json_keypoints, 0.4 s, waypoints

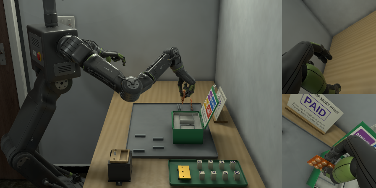R 527 -414 161, -14 11 -98, 78 -60 -18, 2, tips 15 36 124, 24 53 125, 6 54 125, -10 42 57, -22 42 52. L 480 176 176, 39 -14 -91, -86 30 -42, 58, tips 15 -10 124, 24 -83 125, 6 -83 125, -10 -40 66, -21 -39 60. Base. Camera -517 -1656 778, 50 79 -35, 84 -54 -2
{"right": {"points": [544.4, -427.3, 279.4, 518.7, -407.8, 163.3, 535.9, -420.9, 159.4], "thumb": [14.7, 36.5, 123.9], "index": [23.6, 52.8, 125.5], "middle": [5.8, 54.1, 125.3], "ring": [-10.5, 42.0, 57.2], "little": [-21.9, 41.7, 51.7]}, "left": {"points": [432.7, 193.6, 284.7, 446.5, 188.2, 159.4, 513.5, 164.4, 192.2], "thumb": [15.3, -10.1, 124.2], "index": [23.6, -83.4, 125.5], "middle": [6.2, -83.5, 125.3], "ring": [-10.1, -40.2, 65.8], "little": [-21.1, -39.4, 59.5]}, "base": [0.0, 0.0, 0.000]}

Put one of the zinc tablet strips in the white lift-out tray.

{"right": {"points": [519.8, -486.2, 248.3, 487.1, -461.5, 135.1, 502.3, -473.4, 129.9], "thumb": [16.2, 43.1, 121.7], "index": [22.6, 48.5, 123.9], "middle": [6.3, 51.6, 123.9], "ring": [-10.2, 41.8, 57.5], "little": [-21.4, 41.3, 52.5]}, "left": {"points": [432.8, 193.4, 285.1, 446.4, 188.0, 159.8, 513.4, 164.2, 192.5], "thumb": [15.3, -9.6, 124.0], "index": [23.6, -83.6, 125.5], "middle": [6.2, -83.9, 125.2], "ring": [-10.1, -40.1, 65.6], "little": [-21.5, -39.5, 58.9]}, "base": [0.1, 0.1, 0.000]}
